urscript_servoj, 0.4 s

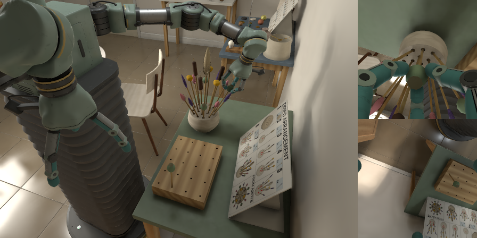R joints 118 53 -93 107 -115 130 100, 432 -282 498, 0 0 -100, 0 100 0, 142, tips 0 -82 147, 71 41 147, -71 41 147. L joints 88 41 -103 52 -119 117 -64, 539 418 243, -31 1 -95, 78 -57 -26, 24, tips 0 20 147, 19 -9 147, -17 -10 146. Torso joints 480. Base. Camera 761 -485 862, -36 66 -66, 89 45 -4
servoj([2.0644, 0.9246, -1.6194, 1.8738, -2.0012, 2.2724, 1.7396]) # right
rq_move(0) # right
set_thumb([0.000, -0.082, 0.147]) # right
set_index([0.071, 0.041, 0.147]) # right
set_middle([-0.071, 0.041, 0.147]) # right
servoj([1.5322, 0.7173, -1.8040, 0.9110, -2.0756, 2.0404, -1.1143]) # left
rq_move(212) # left
set_thumb([0.000, 0.020, 0.147]) # left
set_index([0.019, -0.009, 0.147]) # left
set_middle([-0.017, -0.010, 0.146]) # left
set_torso([0.480])
set_base([0.000, 0.000, 0.0000])

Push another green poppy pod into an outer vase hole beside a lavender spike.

servoj([1.4795, 0.7416, -1.7780, 0.9680, -2.0725, 1.9803, -1.0458]) # left
rq_move(238) # left
set_thumb([0.000, 0.012, 0.143]) # left
set_index([0.008, -0.003, 0.141]) # left
set_middle([-0.006, -0.004, 0.142]) # left
